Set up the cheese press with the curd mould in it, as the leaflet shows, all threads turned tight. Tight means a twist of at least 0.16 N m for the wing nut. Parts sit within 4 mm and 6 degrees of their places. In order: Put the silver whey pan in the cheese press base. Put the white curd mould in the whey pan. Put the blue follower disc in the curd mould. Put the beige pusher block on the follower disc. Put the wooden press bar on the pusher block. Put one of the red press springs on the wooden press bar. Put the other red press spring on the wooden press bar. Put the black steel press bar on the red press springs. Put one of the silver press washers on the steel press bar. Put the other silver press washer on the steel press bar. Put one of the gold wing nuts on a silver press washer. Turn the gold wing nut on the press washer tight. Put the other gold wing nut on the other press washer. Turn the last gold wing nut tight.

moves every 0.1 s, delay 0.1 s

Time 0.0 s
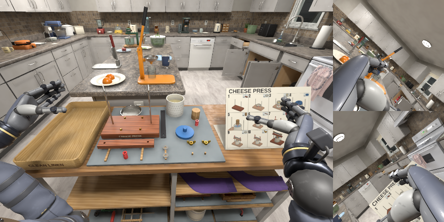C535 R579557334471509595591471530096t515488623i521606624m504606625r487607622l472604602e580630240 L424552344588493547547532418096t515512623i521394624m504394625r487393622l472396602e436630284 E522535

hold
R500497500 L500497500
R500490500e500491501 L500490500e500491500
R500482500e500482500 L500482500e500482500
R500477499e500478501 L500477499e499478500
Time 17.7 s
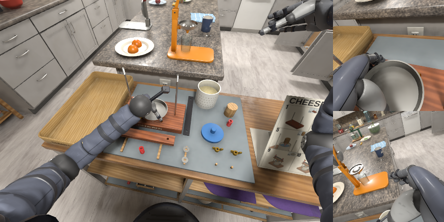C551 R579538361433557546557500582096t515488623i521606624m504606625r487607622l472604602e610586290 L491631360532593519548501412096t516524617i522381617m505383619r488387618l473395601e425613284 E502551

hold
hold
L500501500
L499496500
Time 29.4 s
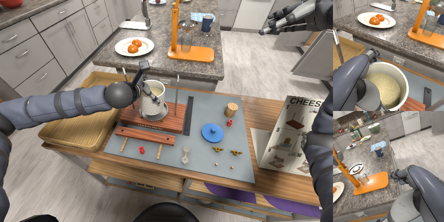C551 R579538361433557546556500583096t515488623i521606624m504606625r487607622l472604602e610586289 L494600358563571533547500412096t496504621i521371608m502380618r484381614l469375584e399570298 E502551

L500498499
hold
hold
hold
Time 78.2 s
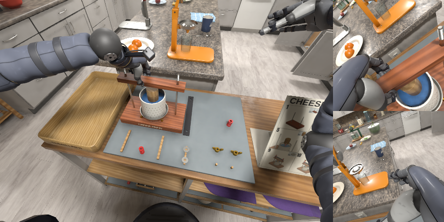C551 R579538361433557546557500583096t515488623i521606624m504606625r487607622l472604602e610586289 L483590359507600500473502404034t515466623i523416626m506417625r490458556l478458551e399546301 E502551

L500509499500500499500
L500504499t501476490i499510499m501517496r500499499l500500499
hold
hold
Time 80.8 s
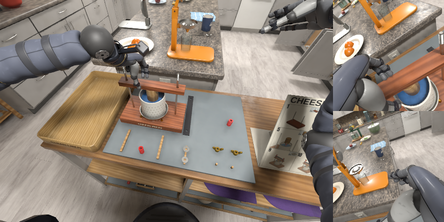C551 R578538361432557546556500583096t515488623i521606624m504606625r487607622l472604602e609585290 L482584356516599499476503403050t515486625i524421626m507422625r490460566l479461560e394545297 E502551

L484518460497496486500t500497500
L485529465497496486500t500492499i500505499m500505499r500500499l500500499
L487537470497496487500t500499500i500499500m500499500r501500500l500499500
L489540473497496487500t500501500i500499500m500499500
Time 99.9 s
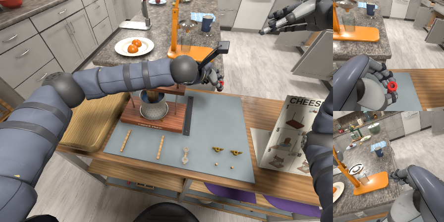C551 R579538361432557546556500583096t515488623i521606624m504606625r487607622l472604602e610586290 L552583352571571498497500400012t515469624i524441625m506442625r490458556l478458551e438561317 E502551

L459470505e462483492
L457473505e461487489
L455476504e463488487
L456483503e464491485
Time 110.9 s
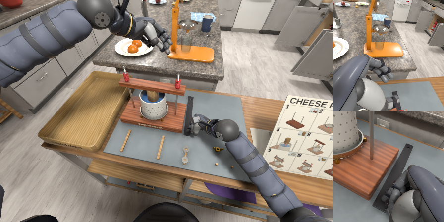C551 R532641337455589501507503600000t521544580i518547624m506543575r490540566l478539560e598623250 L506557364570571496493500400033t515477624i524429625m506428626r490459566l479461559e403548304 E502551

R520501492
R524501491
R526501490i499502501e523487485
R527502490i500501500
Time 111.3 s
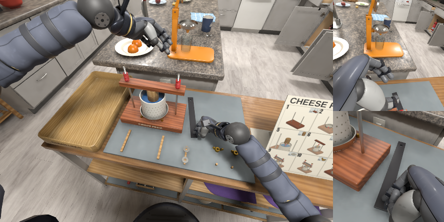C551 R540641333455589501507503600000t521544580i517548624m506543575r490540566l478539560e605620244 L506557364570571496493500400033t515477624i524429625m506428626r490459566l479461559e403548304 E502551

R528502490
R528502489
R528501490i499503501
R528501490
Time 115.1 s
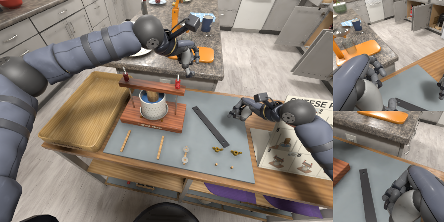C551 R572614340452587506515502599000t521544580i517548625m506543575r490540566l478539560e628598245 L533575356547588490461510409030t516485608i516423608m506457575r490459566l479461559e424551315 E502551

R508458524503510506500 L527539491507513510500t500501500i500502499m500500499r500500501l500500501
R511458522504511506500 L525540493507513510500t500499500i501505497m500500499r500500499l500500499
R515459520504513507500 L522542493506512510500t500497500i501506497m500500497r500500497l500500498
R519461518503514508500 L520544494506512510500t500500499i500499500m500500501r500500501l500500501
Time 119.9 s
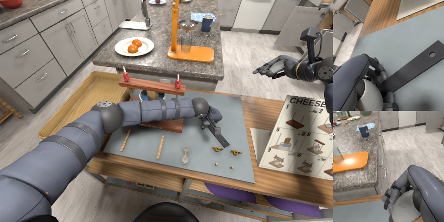C551 R591581363442572538555500583000t521544580i517547624m506543575r490540566l478539560e626594261 L558646346496600508411500455014t517474607i517434607m506456568r490460560l479461555e462583311 E502551

L499491500
L500483500m500500497l500499498
L501477500m500499498r499499498
L500480499
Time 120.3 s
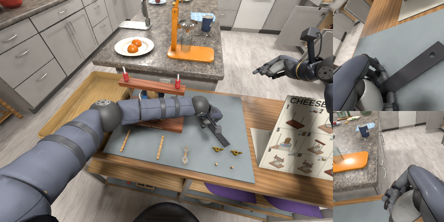C551 R591581363442572538555500583000t521544580i517547624m506543575r490540566l478539560e625594261 L558643346496600508411500455014t517474607i517434608m506456565r491459558l479460552e461581312 E502551

L500489500
L500496500t501488494i502511494m500499499r500498499l500499499
hold
hold
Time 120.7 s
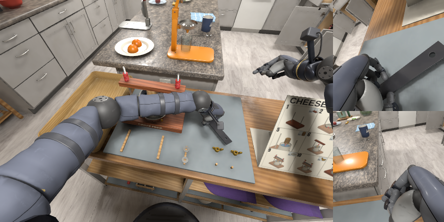C551 R591581363442572538555500583000t521544580i517547624m506543575r490540566l478539560e626594261 L558638346496600508411500455015t517474607i517434608m506455563r490458556l478459551e460579313 E502551

L500489500500499500500
L500477501500498500500
L499465503500496500500
L497457505499494500500e497477507
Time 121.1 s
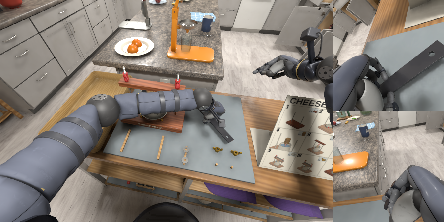C551 R591581363442572538555500583000t521544580i517547624m506543575r490540566l478539560e626594261 L558633346496600508411500454015t517474607i517434608m506455563r490457556l478459551e460577313 E502551

L494450508499492500500e496472508
L491448510500492500500e495473507
L486449512500491500500e491473506
L482451513500490500500e489473505
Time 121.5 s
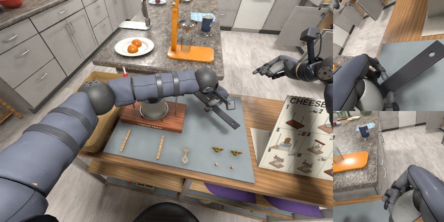C551 R591581363442572538555500583000t521544580i517547624m506543575r490540566l478539560e625594261 L555613349495600507417500444015t517474607i517434608m506455563r490457556l478459551e458567317 E502551

L477453513499490500500e486475504
L473455513499490500500e483476503
L468458513499489501500e481477502
L464461512500488501500e478478501
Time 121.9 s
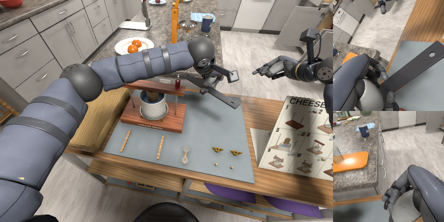C551 R591581363442572538555500583000t521544580i517547624m506543575r490540566l478539560e625595261 L545593355495600505427500432015t518474607i517434608m506455563r490457556l478459551e452556318 E502551

L460465511500487500500e473481499
L458468510499487500500e474483498
L455472509499487500500e471485496
L453475509499486501500
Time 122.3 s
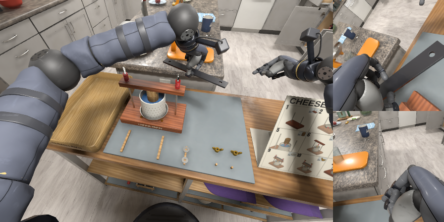C551 R591581363442572538555500583000t521544580i517547624m506543575r490540566l478539560e626594261 L528578360494600503441499419015t518474607i517434608m506455563r490457556l478459551e441547318 E502551

L451480508499485501500
L450485506499485500500
L451491505500485500500
L456498503500486501500
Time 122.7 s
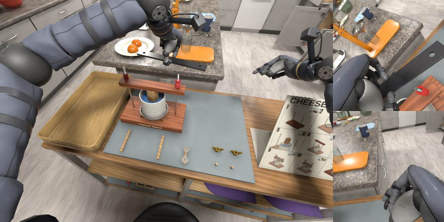C551 R591581363442572538555500583000t521544580i517547624m506543575r490540566l478539560e626594261 L507569364493600501460498408015t518474607i517434608m506455563r490457556l478459551e427543315 E502551

L469506502499489501500e481499493
L483511501499493500500
L493507500500496500500
L499502499500499501500
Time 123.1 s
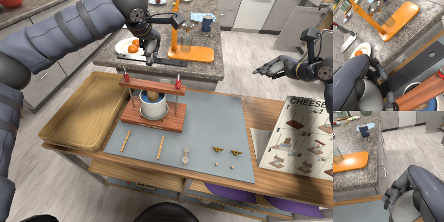C551 R591581363442572538555500583000t521544580i517547624m506543575r490540566l478539560e626594261 L493571365493600499476497403015t518474607i517434608m506455563r490457556l478459551e418544312 E502551

hold
hold
L499502496501500501500
L498506492501501503500
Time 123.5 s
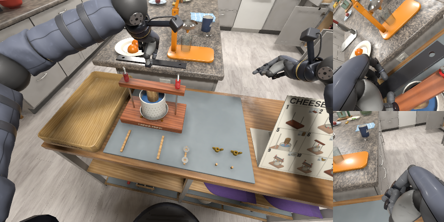C551 R591581363442572538555500583000t521544580i517547624m506543575r490540566l478539560e626594261 L492572365492600499477497403015t518474607i517434608m506455563r490457556l478459551e417544312 E502551

L498508490501502503500
L499507490502501503500
L500505494
L500503498t499488495i502512494
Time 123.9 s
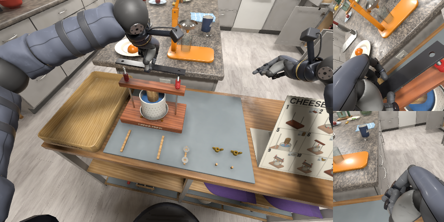C551 R591581363442572538555500583000t521544580i517547624m506543575r490540566l478539560e626594261 L491575361488599501476498403015t518474607i517434608m506455563r490457556l478459551e416545311 E502551

L500502499
L500503499
L500503500
L500502500
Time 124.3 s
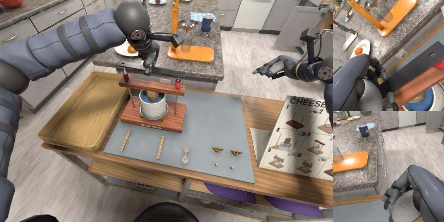C551 R591581363442572538555500583000t521544580i517547624m506543575r490540566l478539560e626594261 L491577360488599501476498403015t517474607i517434608m506455563r490457556l478459551e416546311 E502551

hold
L500499499
hold
hold
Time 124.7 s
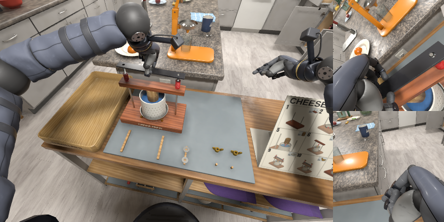C551 R591581363442572538555500583000t521544580i517547624m506543575r490540566l478539560e626594261 L491578361488599501476498403015t517474607i517434608m506455563r490457556l478459551e416547311 E502551

L500499499500501500500
hold
L500499499499499500500
L500499499499498500500
L500499500
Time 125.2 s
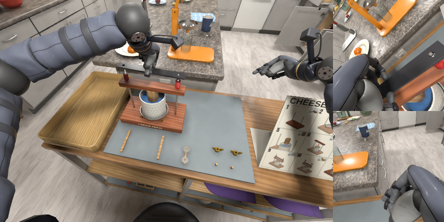C551 R591581363442572538555500583000t521544580i517547624m506543575r490540566l478539560e626594261 L491578360488599501476498403015t517474607i517434608m506455563r490457556l478459551e416547311 E502551

L500501500
L499502499500500499500
L499503499
L500503500499500498500
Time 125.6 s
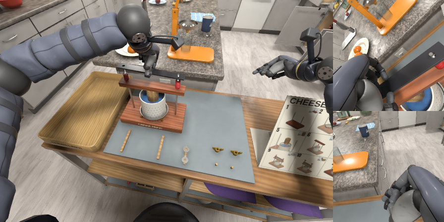C551 R591581363442572538555500583000t521544580i517547624m506543575r490540566l478539560e626594261 L491579360488599500477498403015t517474607i517434608m506455563r490457556l478459551e416548311 E502551

L500503500499500498500
hold
L500500499500500499500
L500499499
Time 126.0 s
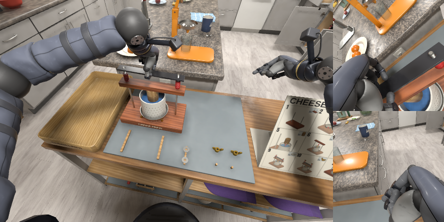C551 R591581363442572538555500583000t521544580i517547624m506543575r490540566l478539560e626594261 L491581361491600499477497403015t516474607i517434608m506455563r490457556l478459551e415549311 E502551

hold
hold
hold
L500503500500500499500
L500507500499500498500
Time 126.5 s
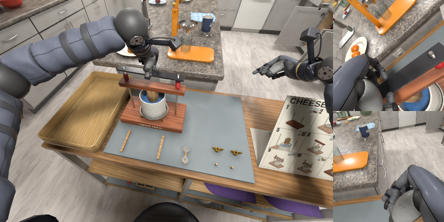C551 R591581363442572538555500583000t521544580i517547624m506543575r490540566l478539560e626594261 L491581360491600499477497403015t516474607i517434608m506455563r490457556l478459551e415549311 E502551

L499508500499499498500
L500505500
L500502499500500499500
hold
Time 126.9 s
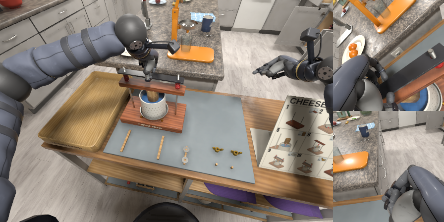C551 R591581363442572538555500583000t521544580i517547624m506543575r490540566l478539560e626594261 L491585361494600498478497402015t516474608i517434608m506455563r490457556l478459551e414552310 E502551

L500499499
hold
L500500500t500491496i502509495
Lt500497499i501503499
Lt500501500i500499500
Lt499503500i499498500
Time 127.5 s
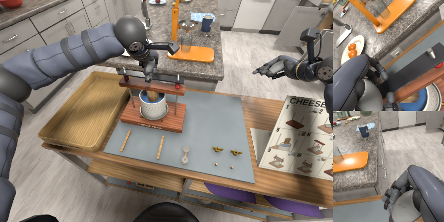C551 R591581363442572538555500583000t521544580i517547624m506543575r490540566l478539560e626594261 L491585361494600498478497402015t516474607i518434608m506455563r490457556l478459551e414552310 E502551

Lt499504501i499496500
Lt499505500i499495500
Lt500505499i499493499m500501505r500502504l500500503
Lm500502507l500501503
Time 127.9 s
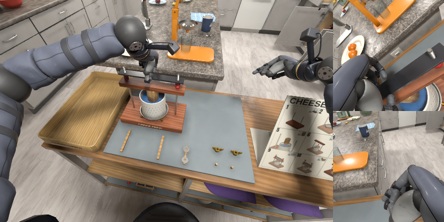C551 R591581363442572538555500583000t521544580i517547624m506543575r490540566l478539560e626594261 L491585361494600498478497403022t515479608i517429608m506455563r490457556l478459551e414552310 E502551

Lt501501499i500497499m500501508r500502507l501502506
Lm500500506r500500504l500501504
Lm500500505r500500502l500500503
Lr500500502l500500502
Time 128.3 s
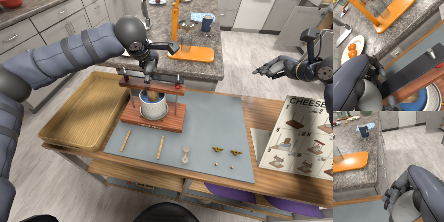C551 R591581363442572538555500583000t521544580i517547624m506543575r490540566l478539560e626594261 L491585361494600498478497403025t516481606i516425607m506456572r490459562l478460557e414552310 E502551

hold
Lr500500502
Lr500500502l501500501
L500498500
L500491499r500501501
L501484496500501500500r500501501l500500501
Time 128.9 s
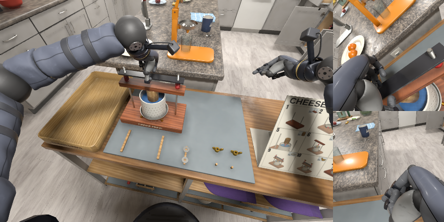C551 R591581363442572538555500583000t521544580i517547624m506543575r490540566l478539560e626594261 L491585361494600498478497403025t516481606i517425607m506456574r490459565l479460559e414552310 E502551

L504484483500503500500
L508489469500505500500e496493498
L512499460500507499500e496498498
L515510456500509499500e497505499
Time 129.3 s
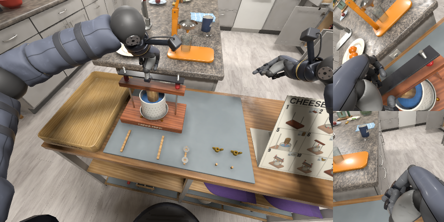C551 R591581363442572538555500583000t521544580i517547624m506543575r490540566l478539560e626594261 L493579353495600499474497404025t516481606i516425607m506456574r490460566l479461560e413549310 E502551

L517521459499510500500e502511501
L519529465499511500500e505516502
L520536471499512499500e504519501
L520539476499512499500
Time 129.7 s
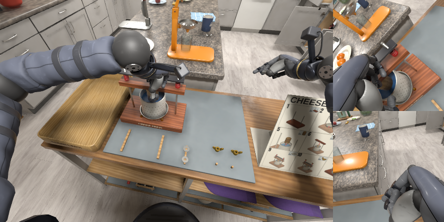C551 R591580363442572538555500583000t521544580i517547624m506543575r490540566l478539560e626594262 L501586336495600499460497408025t516481606i517425607m506456574r490460566l479461560e413553310 E502551

L520541479500513499500
L521542482500514498500
L521543484500515498500
L521543485500515499500
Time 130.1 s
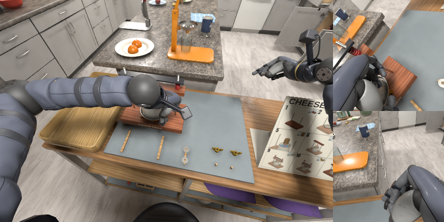C551 R591582363442572538555500583000t521544580i517547624m506543575r490540566l478539560e626595261 L510605327497600500442498418025t516481606i517425607m506456574r490460566l479461560e416565310 E502551

L521543485500516499500e509522499
L520542485500517498500
L520540486500516498500
L518537487500516499500
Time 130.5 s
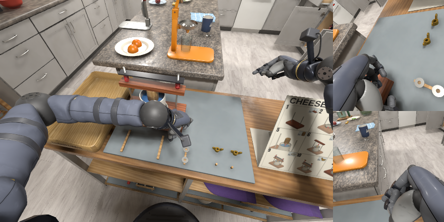C551 R591581363442572538555500583000t521544580i517547624m506543575r490540566l478539560e626594261 L519624320498600500424499435025t516481606i517425607m506456574r490460566l479461560e420574310 E502551

L515530489500514499500
L511522492500510499500
L506512496500505499500
hold
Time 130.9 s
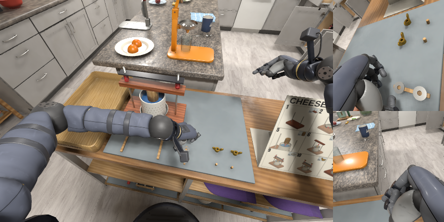C551 R591581363442572538555500583000t521544580i517547624m506543575r490540566l478539560e626594261 L526637315499600500412500452025t516481606i517425607m506456574r490460566l479461560e424581308 E502551

hold
hold
L500506499t500498500i500502500
L500513500i500503500r500500499
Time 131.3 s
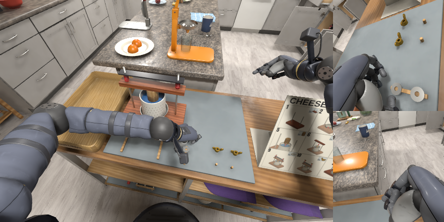C551 R591581363442572538555500583000t521544580i517547624m506543575r490540566l478539560e626594261 L527638315500600500412500453025t516481606i517425607m506456574r490460566l479461560e425582308 E502551

L500516500r499500500
L500515500t500497499i500503499m500500499r500500499l500500499e501505498
L500512500t500499500i500500501m500500501r500500501l500501500
L500508500t500499500i500503500m500500499r500500499l500500499
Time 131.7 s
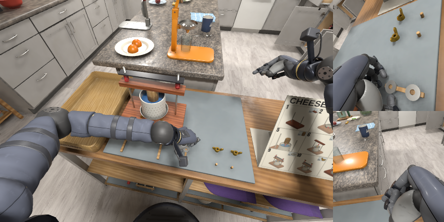C551 R591581363442572538555500583000t521544580i517547624m506543575r490540566l478539560e626594261 L527645315500600500412500453021t516479606i517428607m506456574r490460566l479460559e425585307 E502551

L500505500t500501501i500499501m500500501r500500501l501500500
Lt500501500
L499502499499500500500i500498501
Li499497501
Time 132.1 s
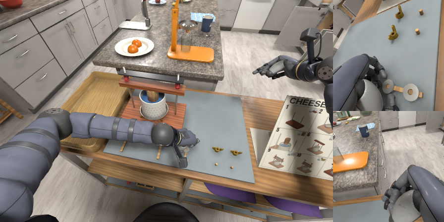C551 R591581363442572538555500583000t521544580i517547624m506543575r490540566l478539560e626594261 L527646315500600501412500453020t516478606i517429607m506457574r490460566l479461559e425586307 E502551

hold
Lt501497500i500503501
Lt501496500
Li501504501
Lt500497500i500504500
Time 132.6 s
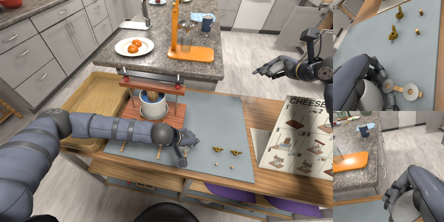C551 R591581363442572538555500583000t521544580i517547624m506543575r490540566l478539560e626594261 L527646315501600500412500453018t517476606i517430607m506456575r490460566l479461559e425586307 E502551

Lt500498500i500504500
Lt500498501i500504501
Lt500497501i500504501
Li500504501
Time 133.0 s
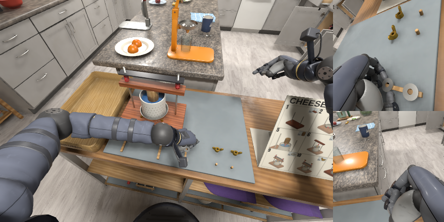C551 R591581363442572538555500583000t521544580i517547624m506543575r490540566l478539560e626594261 L527647315500600500412500453013t517473606i517434607m506457575r490460566l479461559e425586307 E502551

Lt500500499i500501500r500500499
Lt500498498i500502498m500500498r500499498l500500499
Lt501497498i501503498m500500497r500500497l500500497
Lm500500497r500500497
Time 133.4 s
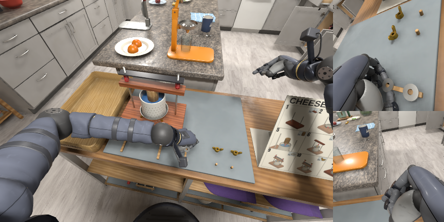C551 R591581363442572538555500583000t521544580i517547624m506543575r490540566l478539560e626594261 L527646315500600500412500453012t517473606i518436607m506457574r490460566l479461559e425586307 E502551

Lt500497500i500504500m500500497r500500497
Lt500497500i500503500m500500497r500500497l501499498
Li500503500m500500497r500500497l501499498
Lt500497500l500500498
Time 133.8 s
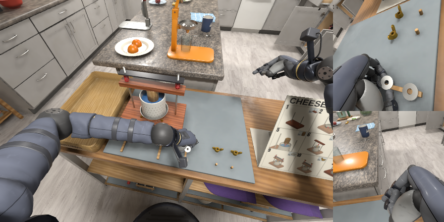C551 R591581363442572538555500583000t521544580i517547624m506543575r490540566l478539560e626594261 L527647315500600500412500453006t517469605i518440606m506457570r490460562l479460556e425586307 E502551

L501500501t500502502i499497501m500501500r499500500l501500500
L502500501t498506500i498490501m500500502r500500503l500500502
L503500502t499513501i498484501m500499504r500500504l500500502
Lt499513501i498486501m500499505
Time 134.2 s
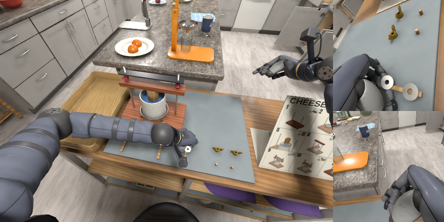C551 R591581363442572538555500583000t521544580i517547624m506543575r490540566l478539560e626594261 L527647315500600500412500453008t517470606i518437607m506457569r490460561l479460555e426586307 E502551

L502500501t499511501i498488501m500500504r500500502l500500502
L502500501t499507500i499492501r500500502
L502501501t499505500
L502501501t500504499l500500501
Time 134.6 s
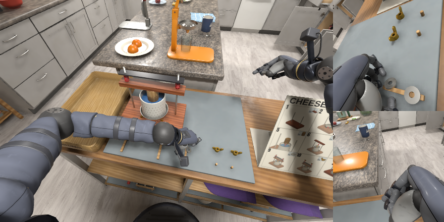C551 R591581363442572538555500583000t521544580i517547624m506543575r490540566l478539560e626594261 L528646315500600500412500453029t515483607i516422607m506457574r490460565l479460558e426585307 E502551

L502502501t501499500i500502500l500501501
L502502502t501494499i501506499m500500497r500499498l500501499
L501502503t501493499i501507499r500500497l500500498
L501501504m500500497l501499497
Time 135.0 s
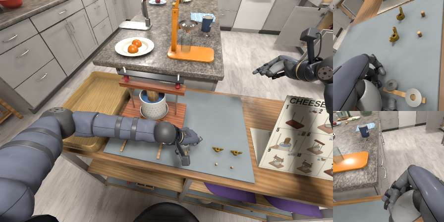C551 R591581363442572538555500583000t521544580i517547624m506543575r490540566l478539560e626594261 L529646316500600500412500453029t516484607i516422607m506457574r490460565l478461558e428585308 E502551

L501501504i500503500m500500497r500500497
L501500505t501500500i500501500m500500497r500500497l501499498
L501500505m500500497l500500498
L501500505t500502500i500498501r500499498l500500499
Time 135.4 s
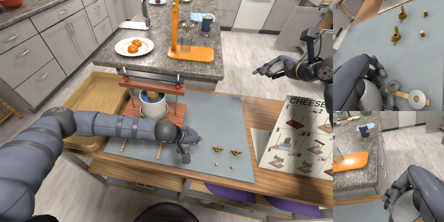C551 R591581363442572538555500583000t521544580i517547624m506543575r490540566l478539560e626594261 L529646318500600499412500453022t516479606i517427607m506456569r490460561l479460555e428585308 E502551

L501500505t498504500i499496501m500500506r500500503l500501502
L501500504t499504500m500500506
Lt500502500i499496501
L500501501r500500502l500500502
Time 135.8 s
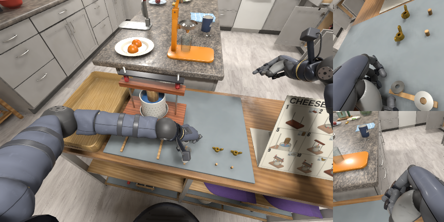C551 R591581363442572538555500583000t521544580i517547624m506543575r490540566l478539560e626594261 L530646320500600500412500453026t516482606i516425607m506457573r491460563l479460556e428585308 E502551

Lr500500502
Li499498501l500500502
L500500500t500501500r499500502
L500498499l500500501
L499496498
